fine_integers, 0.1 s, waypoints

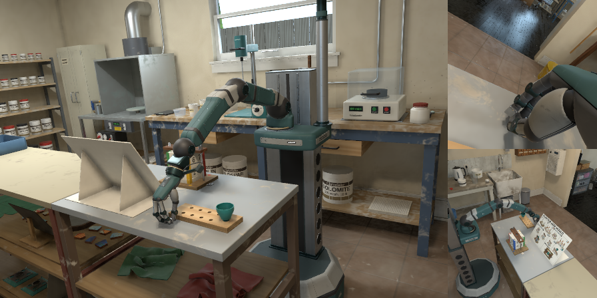R 820 -33 850, 4 13 -99, 97 -25 0, 7, tips 15 35 124, 24 56 126, 6 59 125. Base. Camera 1556 730 1346, -79 -56 -26, -56 82 -8
81960,-3289,84997,-24138,-18709,-1668,730,1501,3530,12438,2428,5621,12579,577,5900,12544,0,0,0

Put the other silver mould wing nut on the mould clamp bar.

79381,-5383,87615,-24128,-18692,-1667,0,1685,4713,12074,2318,5123,12423,611,5523,12401,20,0,-8
